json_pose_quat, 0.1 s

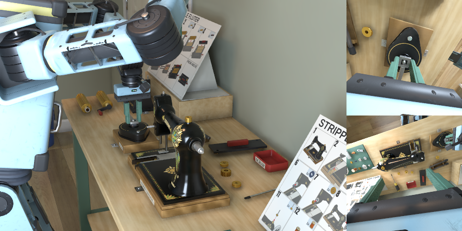R 383 -200 410, 0 0 -100, 0 100 0, 110. L 348 108 81, 1 0 -100, -100 -6 -1, 28. Base. Camera 0 -1461 696, 28 89 -35, 95 -30 0
{"right": {"position": [0.383, -0.200, 0.410], "rotation": [0.001, 0.000, 1.000, 0.001], "gripper": 0.110}, "left": {"position": [0.348, 0.108, 0.081], "rotation": [0.004, -0.727, 0.687, -0.001], "gripper": 0.028}, "base": [0.000, 0.000, 0.000]}

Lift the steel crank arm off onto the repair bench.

{"right": {"position": [0.383, -0.199, 0.410]}, "left": {"position": [0.348, 0.108, 0.096], "rotation": [0.003, -0.727, 0.686, -0.001], "gripper": 0.000}}
